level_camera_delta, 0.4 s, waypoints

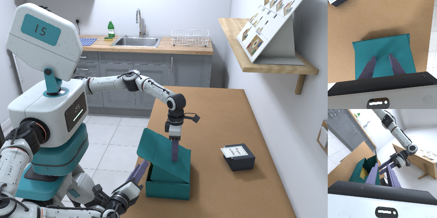R -81 666 793, 34 -4 94, 63 -73 -26, 30. L 53 727 947, 0 100 0, -10 0 -99, 50. Base. Camera 1673, 0 47 88, 100 0 0

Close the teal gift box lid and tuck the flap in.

R480508527489473475500 L500501500500500500501 B500500500
